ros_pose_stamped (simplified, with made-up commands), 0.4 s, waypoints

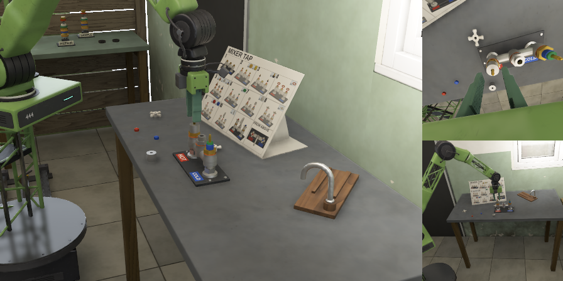R 856 -148 117, 0 0 -100, 71 -70 0, 36. Base. Camera 1435 -1300 616, -38 83 -40, 91 42 0
pose: {position: {x: 0.8559, y: -0.1485, z: 0.1174}, orientation: {x: 0.923, y: 0.386, z: 0.001, w: 0.001}}
gripper: {position: 0.0361}
base: {forward: 0.0000, left: 0.0000, turn_left: 0.000}

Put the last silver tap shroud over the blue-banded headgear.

pose: {position: {x: 0.7540, y: -0.2079, z: 0.0464}, orientation: {x: 0.923, y: 0.386, z: 0.001, w: 0.001}}
gripper: {position: 0.0371}
base: {forward: 0.0001, left: -0.0001, turn_left: 0.000}
